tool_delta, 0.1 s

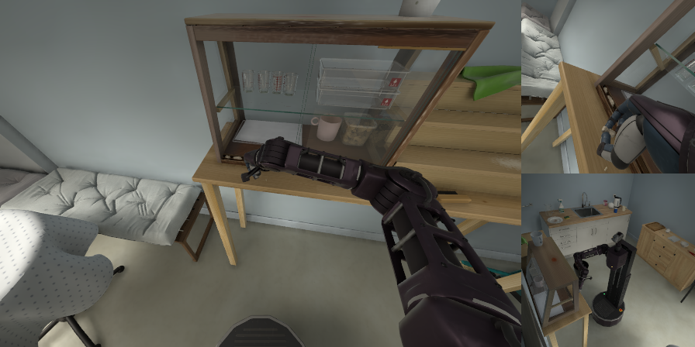R -30 411 413, -4 99 15, -48 -15 86, 0, tips 14 28 90, 16 44 92, 5 37 57, -8 34 51, -18 33 46. Base. Head 0 45. Camera 1456, 0 71 71, 100 0 0

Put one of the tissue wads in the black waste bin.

R503495493494489485501t500503499i501497498m500500500r500500500l501500501 B500500500
